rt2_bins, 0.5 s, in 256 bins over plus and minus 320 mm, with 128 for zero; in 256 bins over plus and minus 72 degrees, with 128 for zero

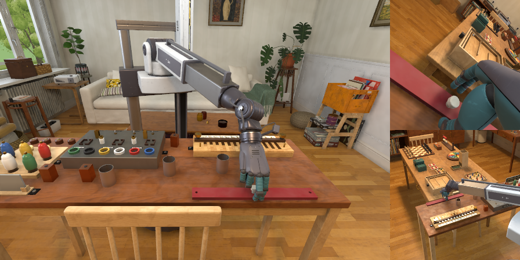R 851 112 29, 0 0 -100, 94 -33 0, 54, tips 15 13 122, 24 82 123, 7 82 123, -9 32 78, -18 32 70. Base. Camera 1192 -207 426, -84 31 -44, 34 94 2

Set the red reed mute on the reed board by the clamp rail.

0 128 128 123 128 128 128 132 128 131 128 128 126 128 128 126 128 128 128 128 128 128 128 128 128 128
